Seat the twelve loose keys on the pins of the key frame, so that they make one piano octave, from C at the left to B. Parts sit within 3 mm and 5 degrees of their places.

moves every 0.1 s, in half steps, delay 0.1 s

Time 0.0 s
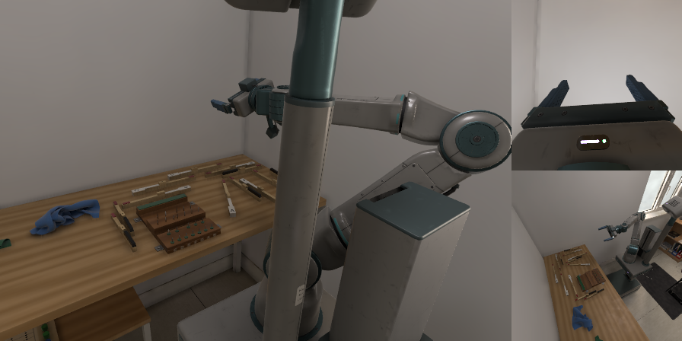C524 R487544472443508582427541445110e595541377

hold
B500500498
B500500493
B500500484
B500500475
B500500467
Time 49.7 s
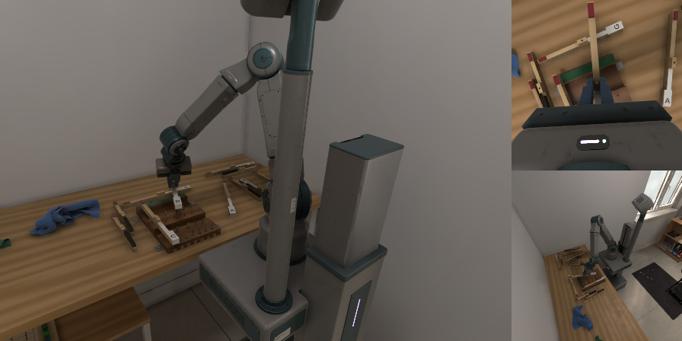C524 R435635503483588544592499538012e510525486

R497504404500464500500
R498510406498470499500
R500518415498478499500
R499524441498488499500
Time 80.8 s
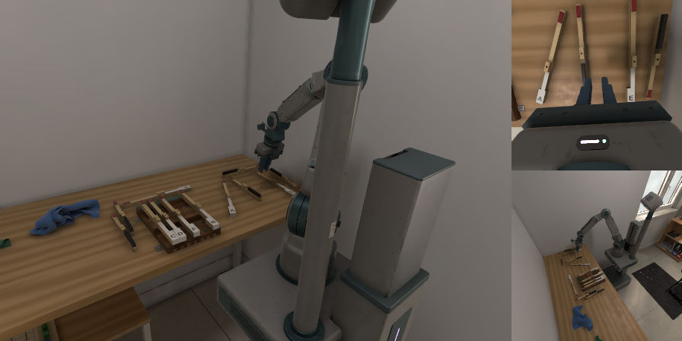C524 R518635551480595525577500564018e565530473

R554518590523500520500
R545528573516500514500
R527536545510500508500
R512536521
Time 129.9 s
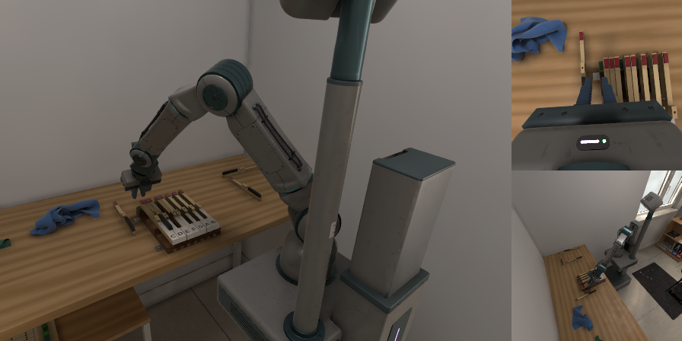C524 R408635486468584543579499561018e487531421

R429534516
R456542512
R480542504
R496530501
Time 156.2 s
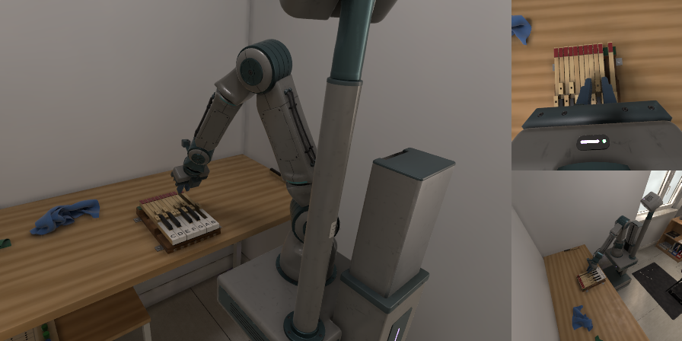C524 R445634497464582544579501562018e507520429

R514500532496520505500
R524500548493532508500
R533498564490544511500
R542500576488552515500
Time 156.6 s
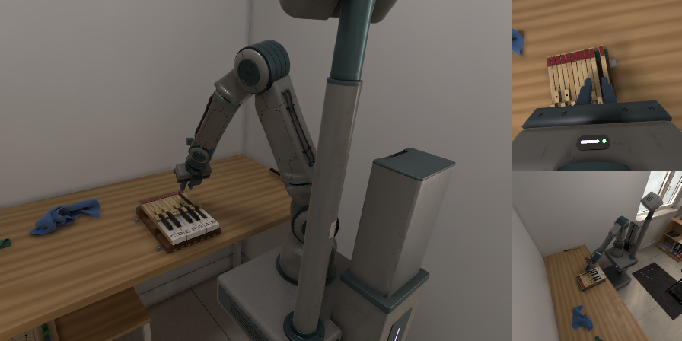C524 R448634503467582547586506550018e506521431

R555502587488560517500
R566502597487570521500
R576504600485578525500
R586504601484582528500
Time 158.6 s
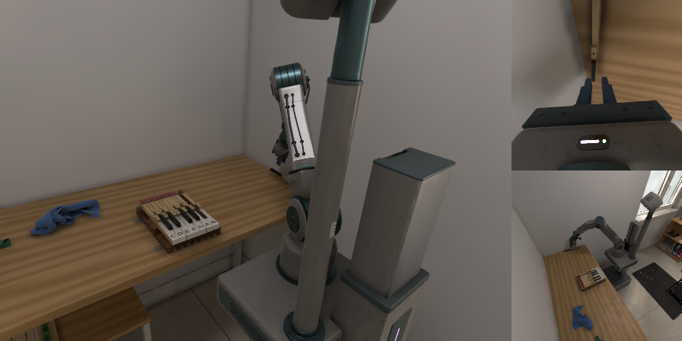C524 R538638581491588547424524439018e527536484

R513500505501508504500
hold
R500500500502500501500
hold
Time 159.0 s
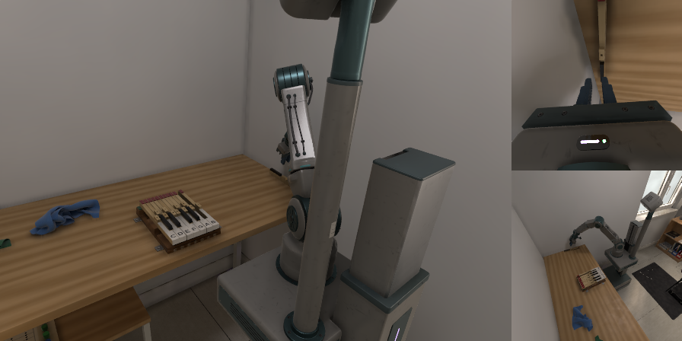C524 R542638583490587548419521445018e529537485

R500500500500500500500
R499510497500500500510
R501532496
R503552497500502500500
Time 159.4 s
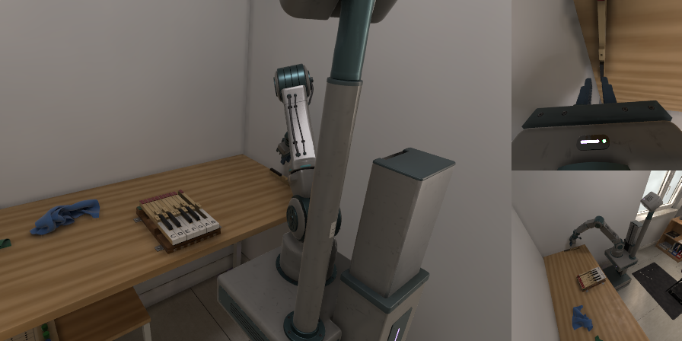C524 R542639583490587548419521445028e530537485

R505564498
R501560496
R503546497
R501532498
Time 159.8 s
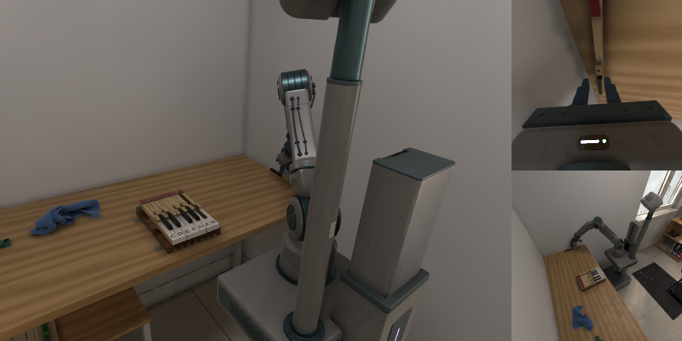C524 R543651582490587548418521446028e533541490

R498524499
R500514500
hold
hold
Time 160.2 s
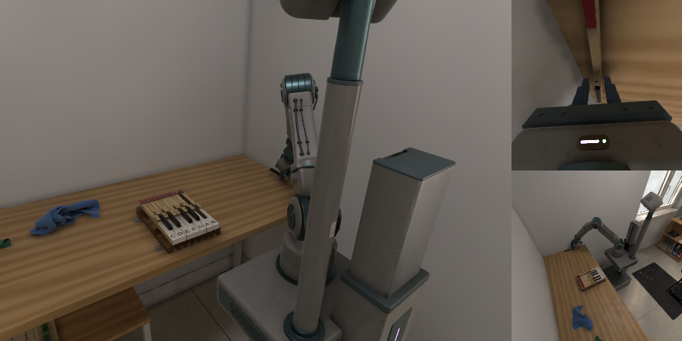C524 R543656582490587548418521446028e535543492

R500500500
hold
R500500500500500500472
hold
hold
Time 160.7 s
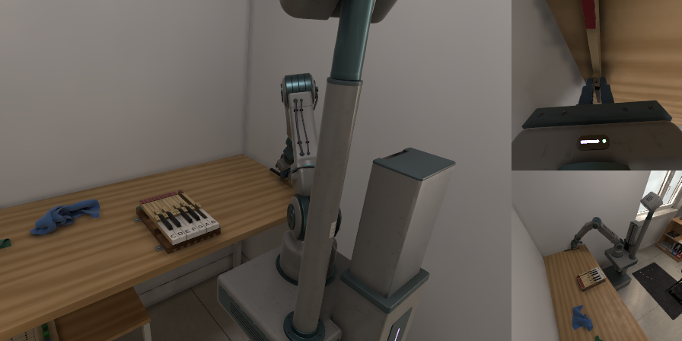C524 R543656582490587548418521446012e535543492

hold
R500490500
R500466500
R495438496500498500500
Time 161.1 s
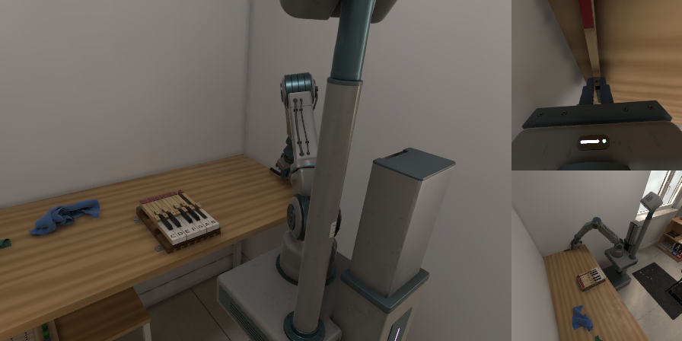C524 R543655582490587548418521446011e535543492

R483418488500494500500
R470420477498486499500
R459440467497474501500
R455462465497464501500
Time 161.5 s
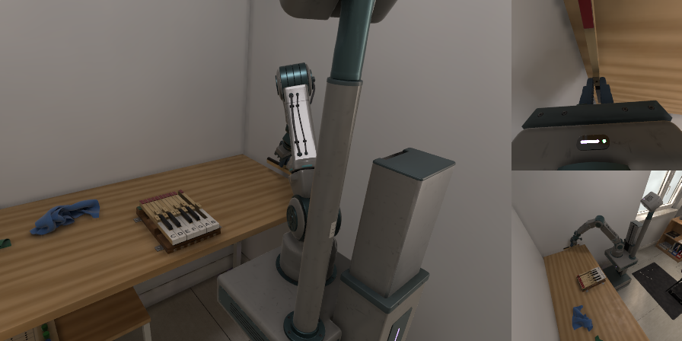C524 R538639578487587547422521440011e530536484

R458478469499462504500
R460486469499462504500
R460490469497462501500
R460490469497460501500
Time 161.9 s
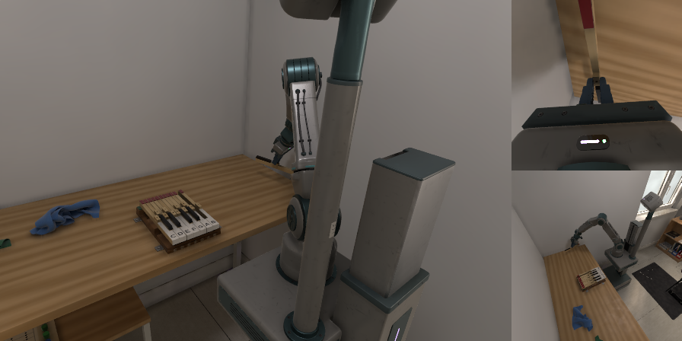C524 R530635571473587541441519421011e534531478

R460492469497460501500
R462496468497462503500
R462498468497462501500
R460498467497462501500
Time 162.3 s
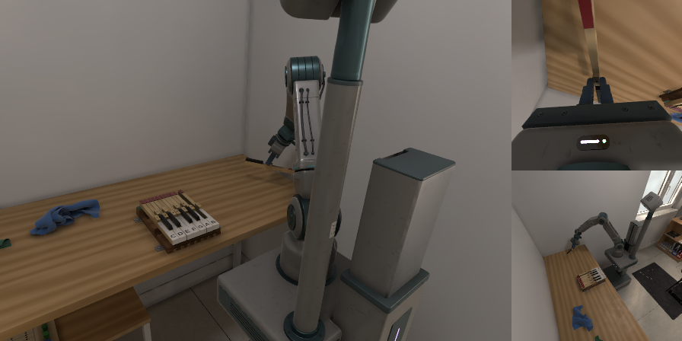C524 R521634565463588530465516408011e536530477

R463498466497462501500
R463500466497462501500
R463500466497460501500
R463500466496460501500
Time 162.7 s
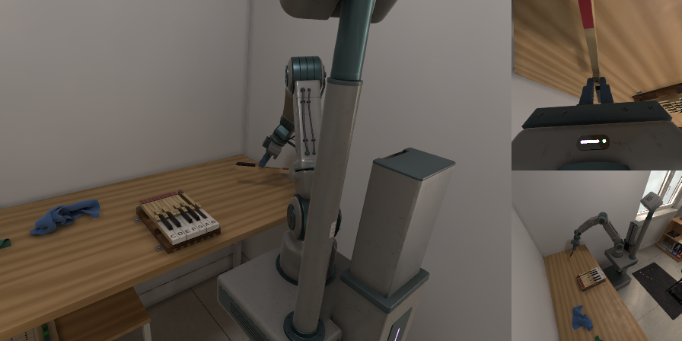C524 R514633558456588517492515401011e536530477

R465500467496462501500
R463500466498462499500
R463500466498462499500
R465498467498462499500
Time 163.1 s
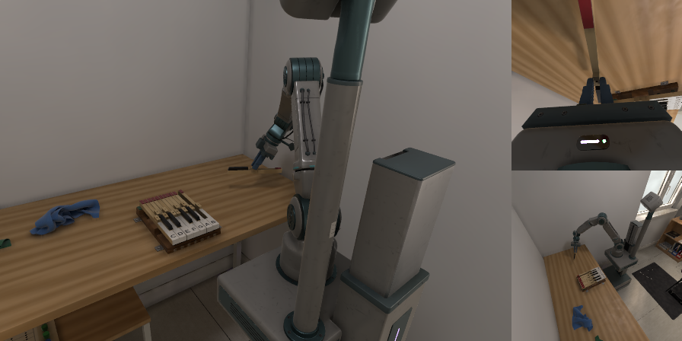C524 R506634551453588502520513403011e535531478

R465500467496462499500
R465500467496462499500
R465500467498462499500
R467500467498462499500
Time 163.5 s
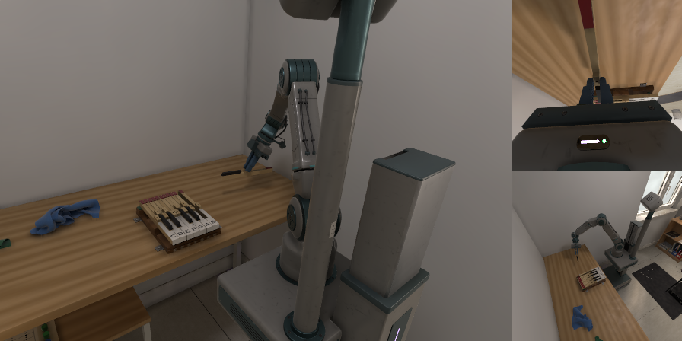C524 R499633544456589488546511412011e533532479

R469500466498462499500
R467500467496462499500
R467498467498462499500
R467500467498462499500
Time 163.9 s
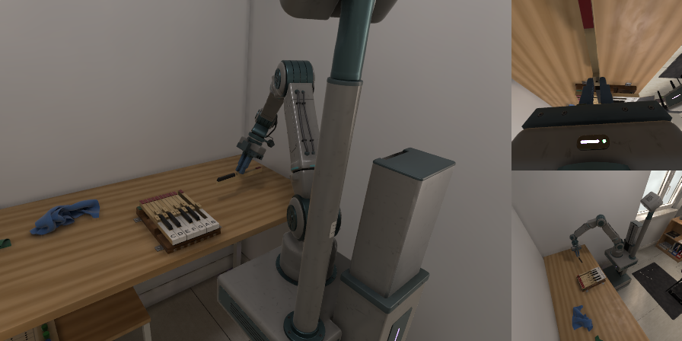C524 R492634537462589474569509428011e530533480

R469500466498460499500
R469500468499460497500
R469500468499462497500
R467498467499462497500
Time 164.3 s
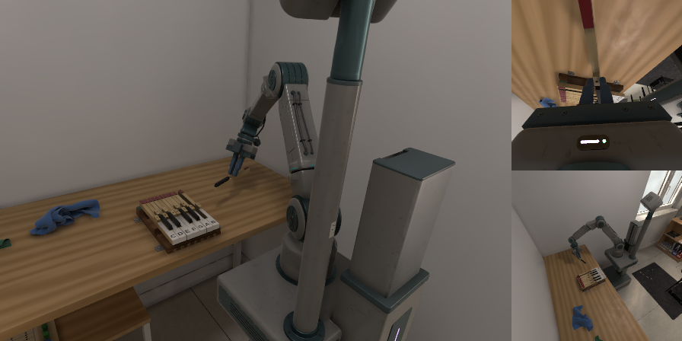C524 R485634530471589464586508450011e526534481

R469500468499462497500
R470500471499462497500
R470500471499462497500
R470500471499462497500
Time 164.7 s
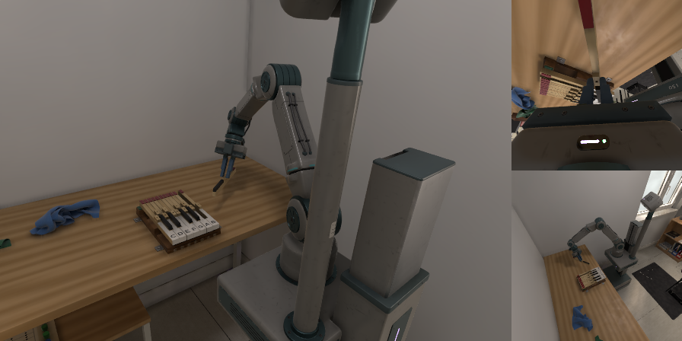C524 R479633524484589457597506476011e521536481

R470500471499462497500
R470498471501462498500
R470500471501462498500
R470500471501462498500
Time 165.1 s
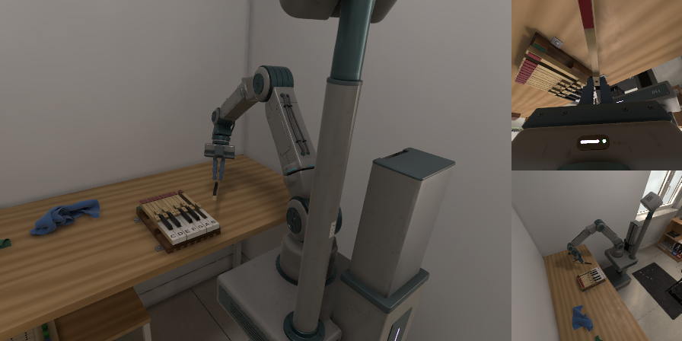C524 R472633517498589454600504503011e515537480

R469500473501462498500
R469500473501462496500
R469500473501462496500
R467502472501462498500
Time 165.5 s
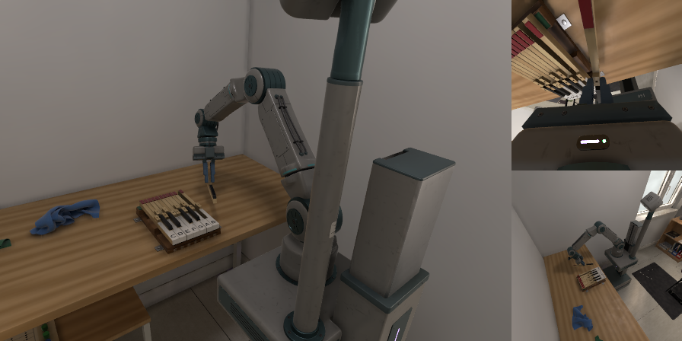C524 R466634512513589456595502531011e509539479

R464502469501462498500
R457504464501464498500
R450508460501468498500
R455514464501478498500
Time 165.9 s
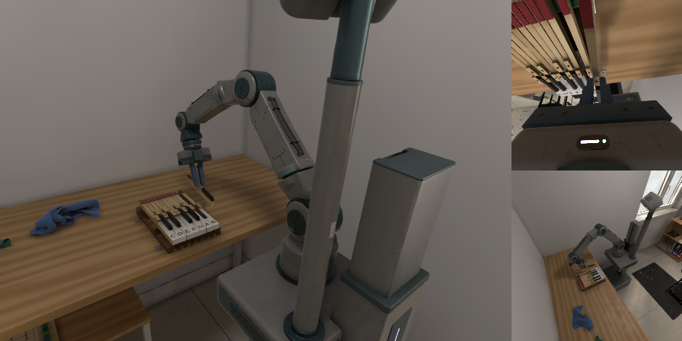C524 R458634505525589462584500555011e503541476

R467520472500488500500
R480520485
R493512496
R498504499
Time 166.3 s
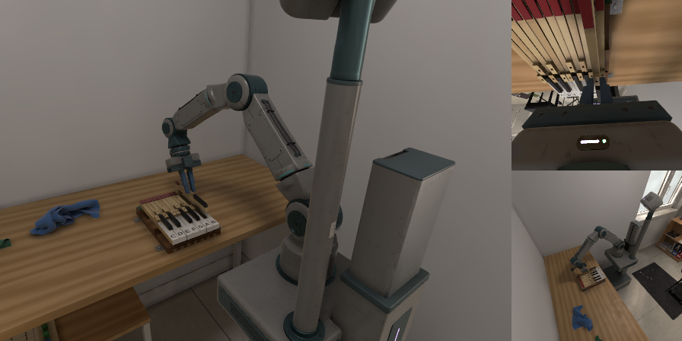C524 R452638500528589464579500562011e497543475

hold
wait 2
R500510500499500502500
R499522502497502503500
R499526502497502503500
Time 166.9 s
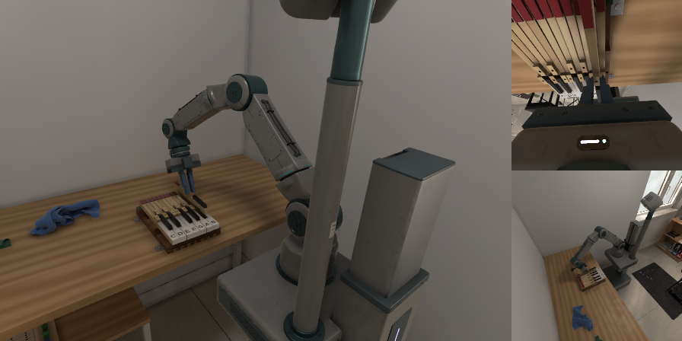C524 R452639500528589464579500561011e497544475

R501520503
R502516501
R503516499
R500518500
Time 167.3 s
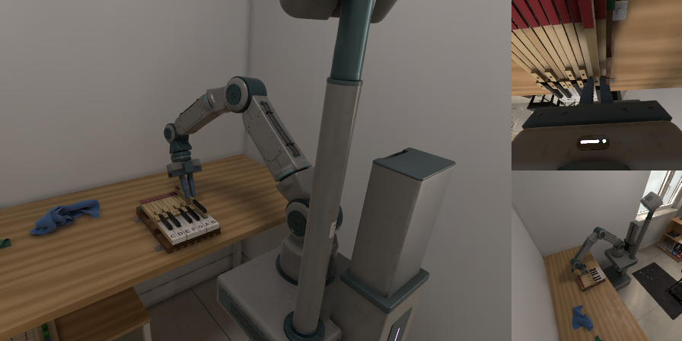C524 R452643500526589462579502561011e496546477

R500516500
R500514500
R500510500
R500506500
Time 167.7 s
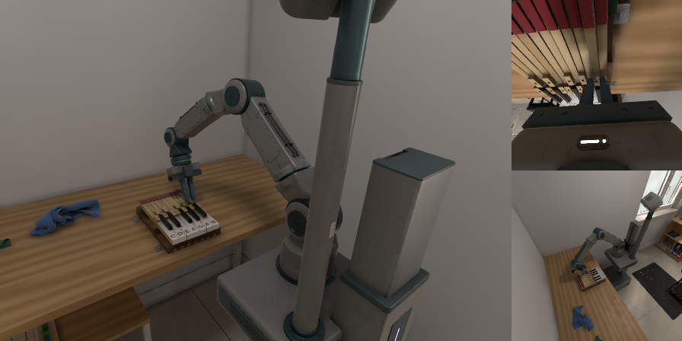C524 R452647500526589462579502561011e496547478

hold
hold
R502500501500500500510
R502500501500500500507
